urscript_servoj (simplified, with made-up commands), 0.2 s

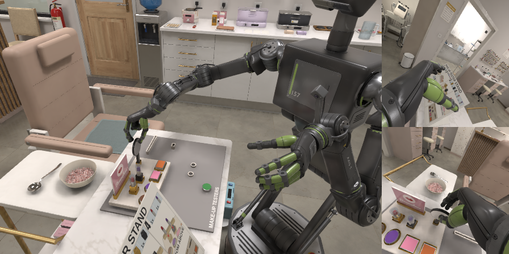R joints 48 50 -47 94 28 -74 85, 602 -340 159, 27 19 -94, 71 -71 6, 21, tips 15 29 125, 24 65 126, 6 65 126, -10 41 66, -21 39 59. L joints 24 14 -17 140 -10 -81 95, 506 151 379, 79 -54 -29, -60 -78 -17, 96, tips 15 12 123, 21 -106 124, 4 -106 125, -13 -107 122, -28 -104 102. Torso joints 450. Base. Camera 860 415 738, -47 -69 -56, -84 55 2
right: servoj([0.8318, 0.8678, -0.8119, 1.6488, 0.4849, -1.3000, 1.4842])
right: rq_move(200)
right: set_thumb([0.015, 0.029, 0.125])
right: set_index([0.024, 0.065, 0.126])
right: set_middle([0.006, 0.065, 0.126])
right: set_ring([-0.010, 0.041, 0.066])
right: set_little([-0.021, 0.039, 0.059])
left: servoj([0.4141, 0.2435, -0.3016, 2.4358, -0.1747, -1.4098, 1.6538])
left: rq_move(0)
left: set_thumb([0.015, 0.012, 0.123])
left: set_index([0.021, -0.106, 0.124])
left: set_middle([0.004, -0.106, 0.125])
left: set_ring([-0.013, -0.107, 0.122])
left: set_little([-0.028, -0.104, 0.102])
set_torso([0.450])
set_base([0.000, 0.000, 0.0000])

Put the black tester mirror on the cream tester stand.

right: servoj([0.8699, 0.8777, -0.7907, 1.6792, 0.5190, -1.3583, 1.4605])
right: rq_move(195)
right: set_thumb([0.015, 0.026, 0.125])
right: set_index([0.024, 0.067, 0.126])
right: set_middle([0.006, 0.067, 0.126])
right: set_ring([-0.010, 0.040, 0.066])
right: set_little([-0.021, 0.040, 0.059])
set_base([0.000, 0.000, -0.0002])
